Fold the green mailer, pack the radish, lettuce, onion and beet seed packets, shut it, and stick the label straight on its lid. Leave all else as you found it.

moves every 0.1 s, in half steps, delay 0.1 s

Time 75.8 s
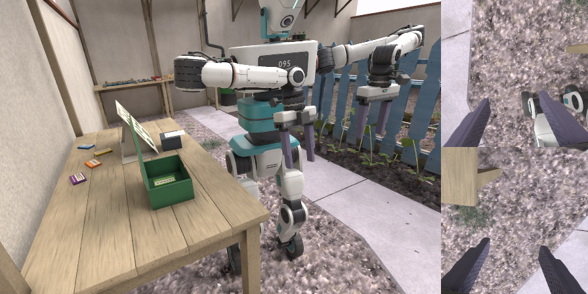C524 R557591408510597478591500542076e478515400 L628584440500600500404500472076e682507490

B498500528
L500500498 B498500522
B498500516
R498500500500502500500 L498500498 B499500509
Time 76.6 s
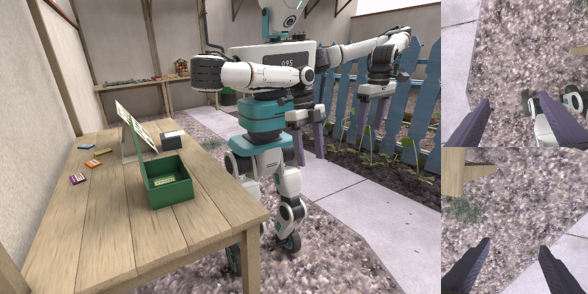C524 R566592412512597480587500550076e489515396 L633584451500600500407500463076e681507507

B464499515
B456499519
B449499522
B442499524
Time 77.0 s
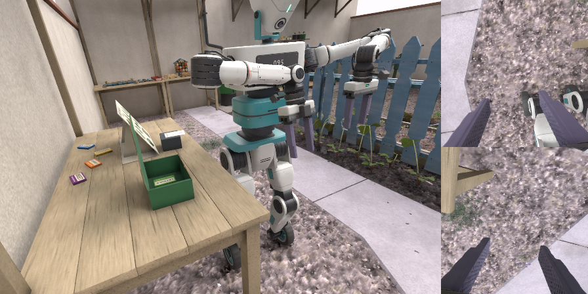C524 R563591432513597480584500555076e488515412 L628584475500600500409500458076e673507534

R500498502 B438499526
L500498502 B435499527
B434498528
B434498528
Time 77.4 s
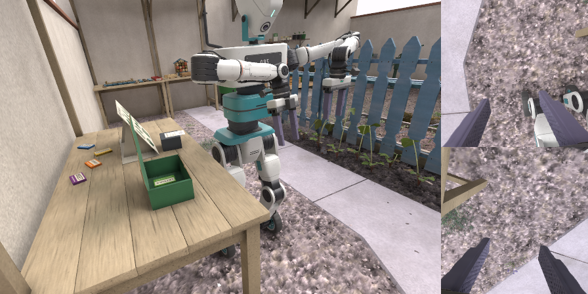C524 R559591457515597481580500561076e486515428 L620584504500600500413500451076e663507562

L498500500 B435498527
B438499525
B444499524
B450499522
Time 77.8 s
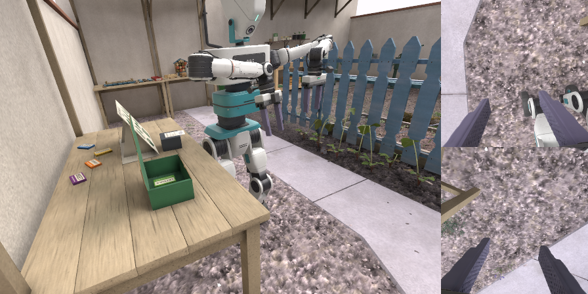C524 R550591487516597482574500568076e480515454 L607584539500600500417500444076e642507605

B457499518
B465499514
R500500498 B474500511
B484500507
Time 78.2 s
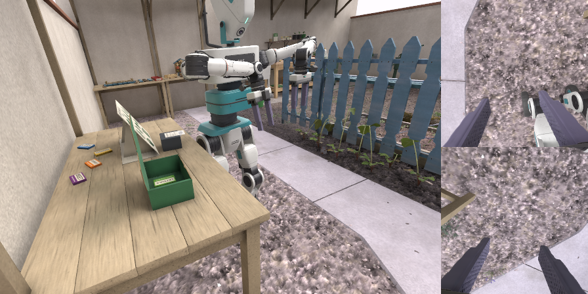C524 R545591502517597483570500571076e476515466 L599584557500600500420500440076e631507625

R502502498
hold
hold
hold
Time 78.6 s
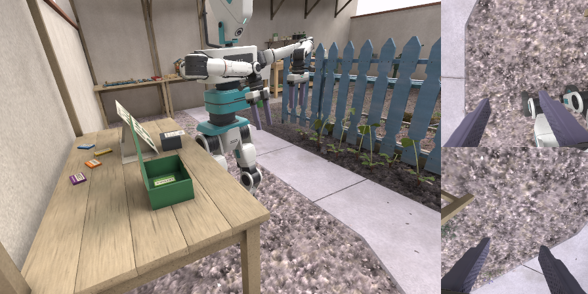C524 R544591503517597483570500571076e475515467 L598584558500600500420500439076e630507626

hold
hold
hold
B500500499
B499500494
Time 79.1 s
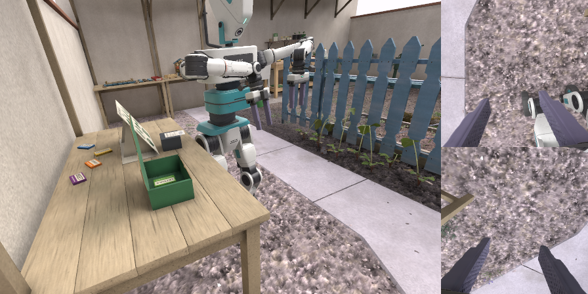C524 R544591503517597483570500571076e475515467 L598584558500600500420500439076e630507626

B498500483
B497500470
B496500458
R498500498 L500500498 B495500449
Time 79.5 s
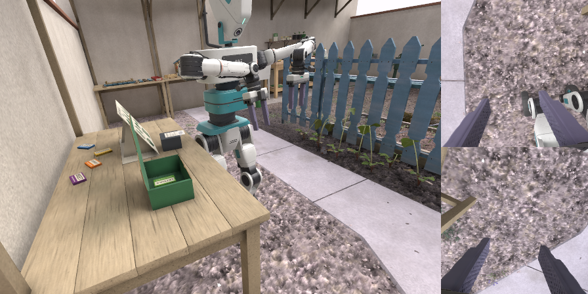C524 R538591501516597482575500567076e464515470 L596584553500600500417500445076e632507616

B494500440
L498500498 B493501433
B492501428
B492501426
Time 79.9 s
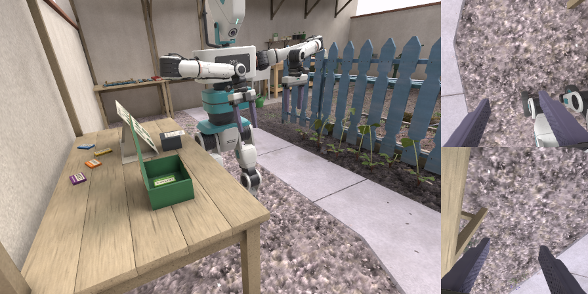C524 R521591497513597480585500553076e446515478 L587584539500600500409500459076e633507598

B492500425
B492500427
B493500430
B493501436
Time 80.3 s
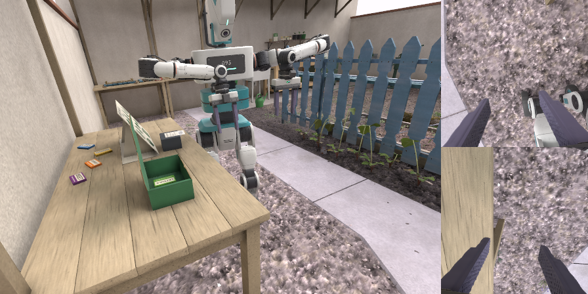C524 R498591498508597477594500533076e420515497 L571584523500600500402500481076e630507570

B494501443
B495500452
B496500463
L502500500 B497500475
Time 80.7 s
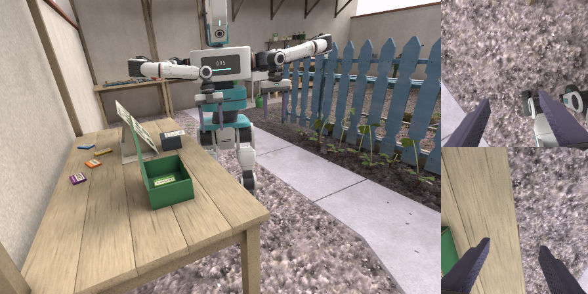C524 R481591502504597476599500515076e403515515 L557584514500600500400500499076e623507549

R502500500 B499500487
R504500499 L502500502
hold
hold
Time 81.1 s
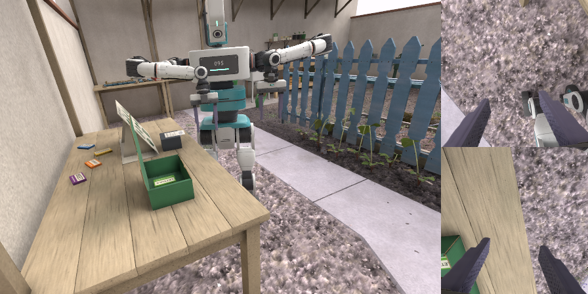C524 R476591503503597476599500510076e400515520 L553584512500600500400500504076e620507544

hold
hold
R455488495502508502496
R409478490505514503500
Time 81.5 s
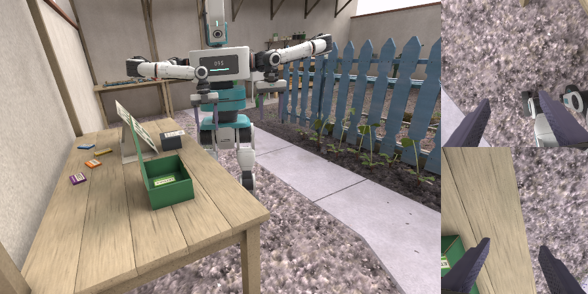C524 R476591503503597476599500510076e400515520 L553584512500600500400500504076e620507544

R393474489505518503500
R393474491505518505500
R395474490505518505496
R397474488505518505500e445488561
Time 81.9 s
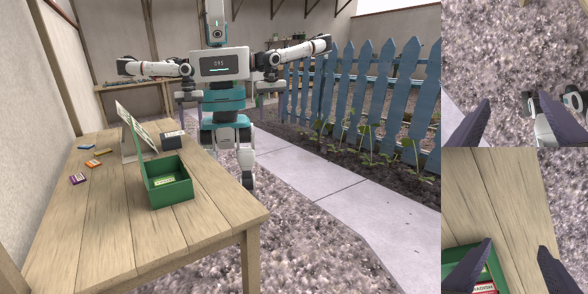C524 R455586501498598479600502498072e383513531 L553584512500600500400500504076e620507544

R395474488505518505496
R395472490507516507500
R395474490507516507496
R395474488505518505500
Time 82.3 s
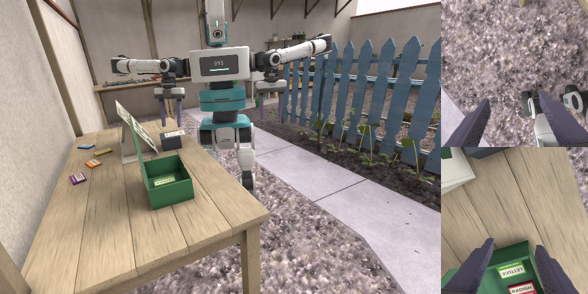C524 R429579498491599485598506484060e369512549 L553584512500600500400500504076e621507544

R395474488505518505496
R397476488505518505500
R396480484503518504496
R396484480503518504500e487498532
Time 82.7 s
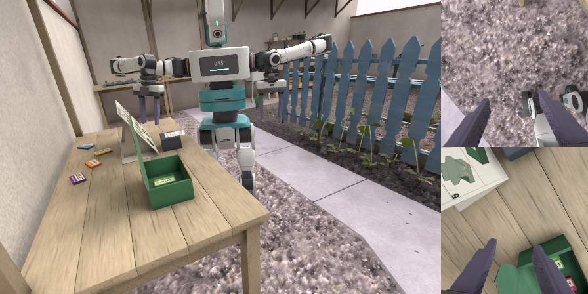C524 R408574496488599490596509472056e365514557 L553584512500600500400500504076e621507544

R397488476502516502500
R398490472500516502500
R400496467498518500500
R399500465498518498500
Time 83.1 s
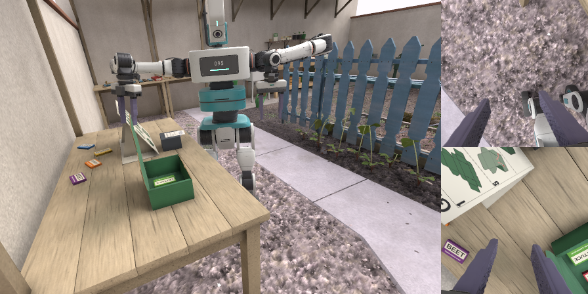C524 R385571491486599493591510460052e362514563 L553584512500600500400500504076e621507544

R400502467498516498497
R399504474498516498500
R400512494498516498500
R405520517500516498505
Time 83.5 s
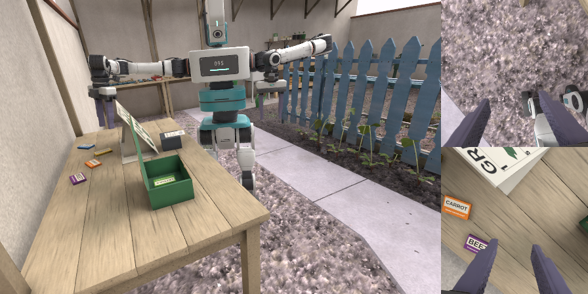C524 R363572484488599494585508449052e362515562 L553584512500600500400500504076e621507544

R418528545499516496500
R431536566499512496512
R444540580501510496500
R451540585501510496509
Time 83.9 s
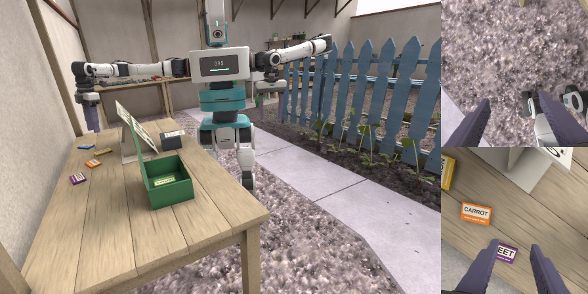C524 R343579496491600496579505439061e359520575 L553584512500600500400500504076e621507544

R453540584501510496500
R453540586503510495504
R453540586503510493500
R453540584501510494504
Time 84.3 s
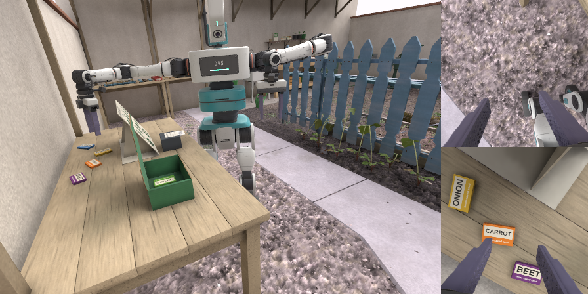C524 R333587512494600498575503433069e358522586 L553584512500600500400500504076e621507544

R453540586503510495500e505516554
R453542584503508495503e506518548 Le502504500
R456552580501508496500
R461564573502510498500
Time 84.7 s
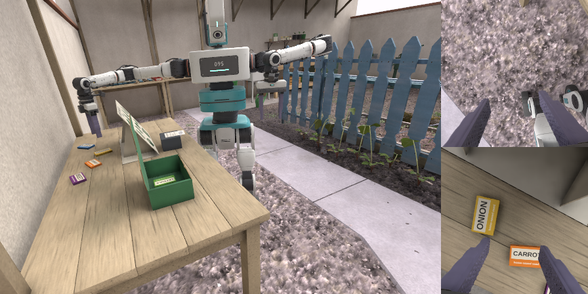C524 R322597533499600499569500428076e359526601 L553584512500600500400500504076e621507544

R466576566502508498500
R474576553500506500500
R485548531
R495516509
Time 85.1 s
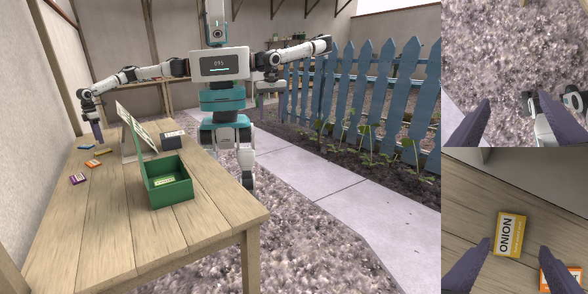C524 R315612546500600500565500424076e359527604 L553584512500600500400500504076e621508544

R500500500
hold
hold
hold
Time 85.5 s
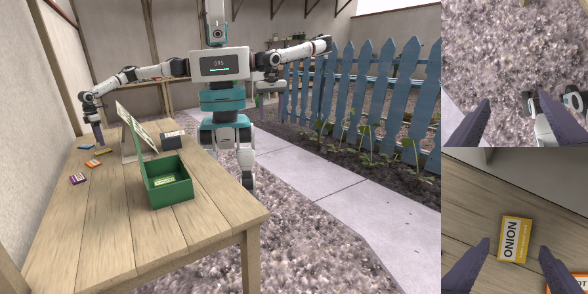C524 R315614547500600500565500424076e359527604 L553584512500600500400500504076e621508544

R502532498500500500496
R501564496
R502568498
R500554500
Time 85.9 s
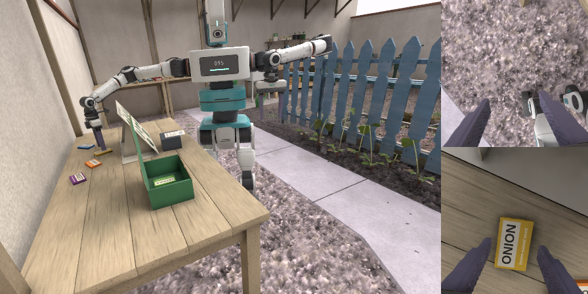C524 R315624547500600500565500424072e358526600 L553584512500600500400500504076e621508544

R500530500500498500497
hold
hold
R500498500498500500496
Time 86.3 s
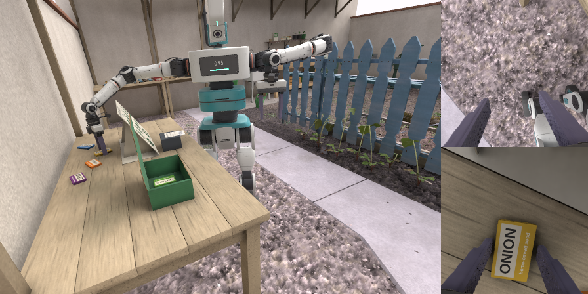C524 R315628547500600501566500425069e358526597 L553584512500600500400500504076e621508544

hold
R500500500500500500496
hold
R500500500500500500496
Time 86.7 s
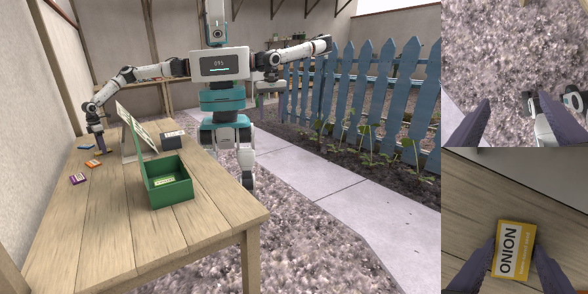C524 R315628546500600500566500425061e358526598 L553584512500600500400500504076e621508544

hold
R500500500500500500496
hold
R500500500500500500496
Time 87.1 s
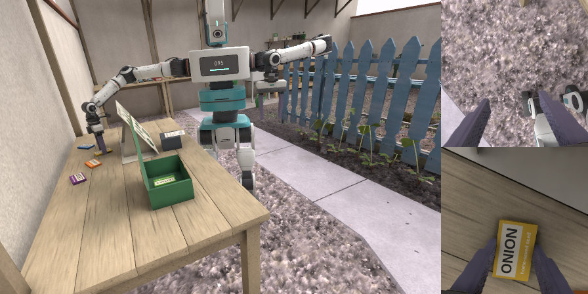C524 R315628547500600500566500425055e358526598 L553584512500600500400500504076e621508544

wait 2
R504468489500496500500
R510434474500490500500
R517424453500478500500
R522430434502468500500
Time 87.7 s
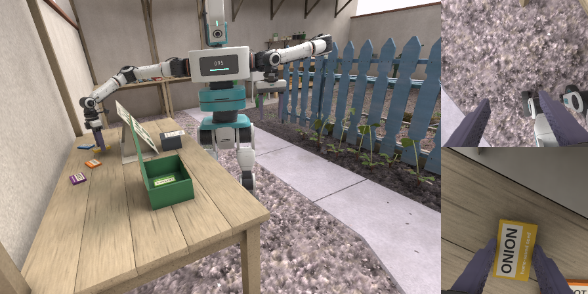C524 R316619543500600499570500429055e358526600 L553584512500600500400500504076e621508544

R524434423502466500500
R526436421500466500500
R526436423500464500500
R529436425500462500500
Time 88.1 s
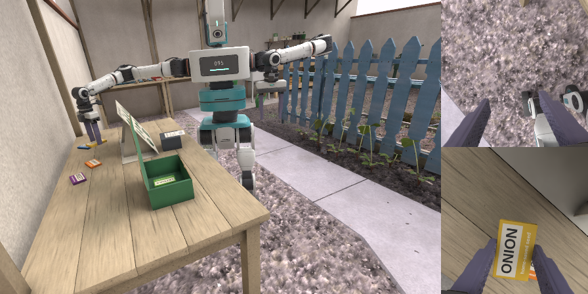C524 R322604526500600500586500450055e358524592 L553584512500600500400500504076e621508544

R535436428500458500500
R542436431500456500500
R550440435500452500500
R559442438500446500500
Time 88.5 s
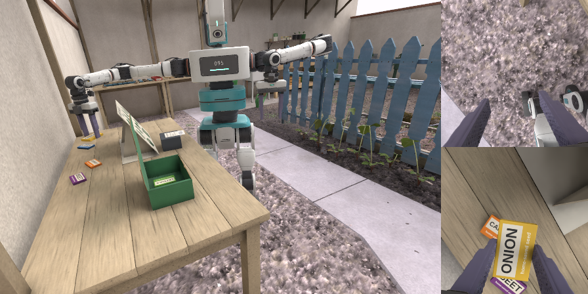C524 R330590510500600500598500480055e358522581 L553584512500600500400500504076e621508544

R568446443500440500500e508480458
R573450448500438498500e509478464
R578452453500438498500e508480462
R580452455502436500500e512480460
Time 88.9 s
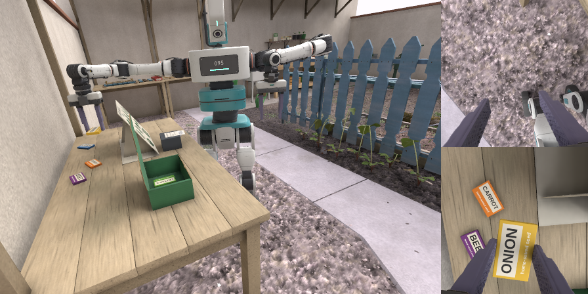C524 R345578498500600500597500526055e359518573 L553584512500600500400500504076e621507544

R580452455502436500500e515476455
R580452455500436498500
R580452455500436498500
R582456457500436500500
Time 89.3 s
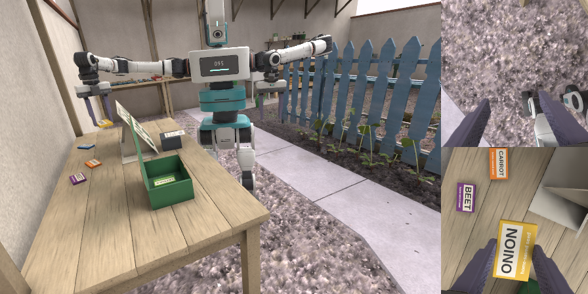C524 R363567488500600500572500569055e362513563 L553584512500600500400500504076e621508544

R587462460500436500500
R590468466500438500500
R595478475500442498500
R601488484500446498500e523482466
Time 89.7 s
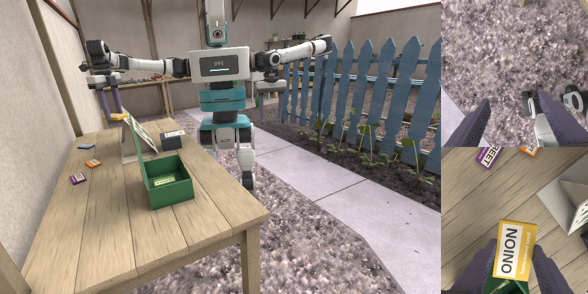C524 R383559479499600500531500595055e368508553 L553584512500600500400500504076e621508544

R602502494500452500500
R601512500500458500500
R600522502500462498500
R597530501500464498500
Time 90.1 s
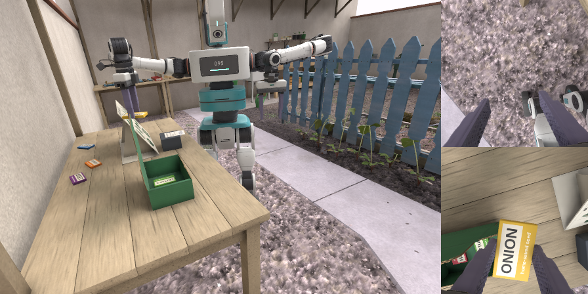C524 R408561479499600500492500600055e374506544 L553584512500600500400500504076e621508544

R590544490500466498500
R575560476502472498500
R555574461502480498500e536518456
R535580450500486500500
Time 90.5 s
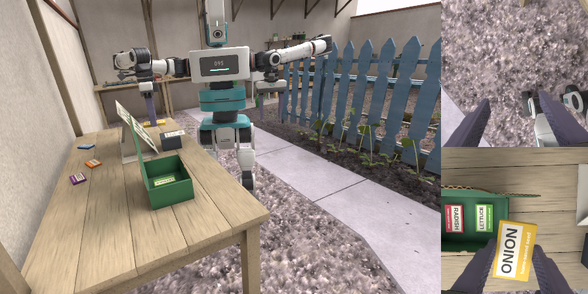C524 R424571475500600501472499596055e379508537 L553584512500600500400500504076e621508544

R519582442498490500500
R509584440498494500500
R504584439498494500500
R502584439
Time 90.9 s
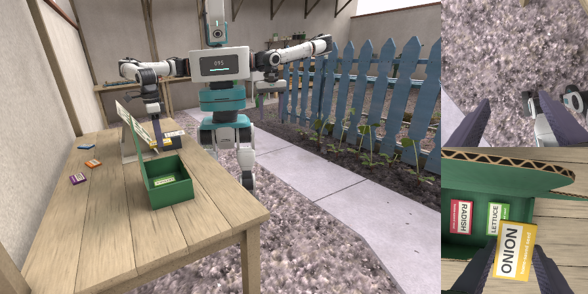C524 R428590463500600501465499594055e388515527 L553584512500600500400500504076e621507544

R500586449496498501500
R500590462496498501500
R499592480
R497590492498500500500
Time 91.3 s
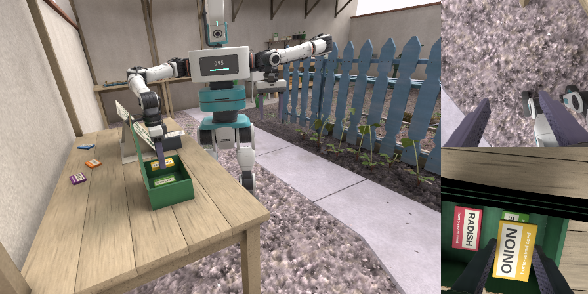C524 R429609453500600501463499593055e398525520 L553584512500600500400500504076e621507544

R496574499
R498552500498500500514
R498526498
R500508498500500500500
